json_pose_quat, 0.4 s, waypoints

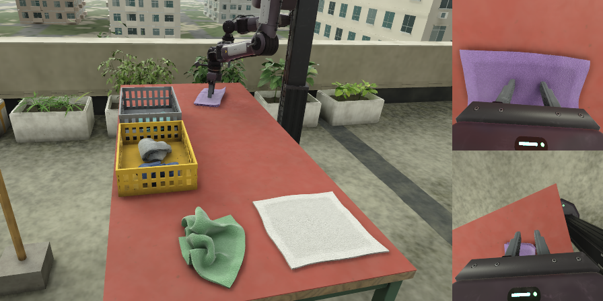R 246 -239 927, 5 0 -100, -100 4 -5, 28. L 311 -22 824, 8 -2 -100, -13 -99 1, 53. Base. Camera 218 1687 1391, 0 -89 -47, -100 -3 5
{"right": {"position": [0.246, -0.239, 0.927], "rotation": [0.017, -0.693, 0.721, -0.018], "gripper": 0.028}, "left": {"position": [0.311, -0.022, 0.824], "rotation": [0.005, 0.997, -0.063, 0.043], "gripper": 0.053}, "base": [0.000, 0.000, 0.000]}

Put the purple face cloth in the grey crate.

{"right": {"position": [0.246, -0.239, 0.926]}, "left": {"position": [0.312, -0.022, 0.821], "rotation": [0.002, 0.997, -0.059, 0.044]}}
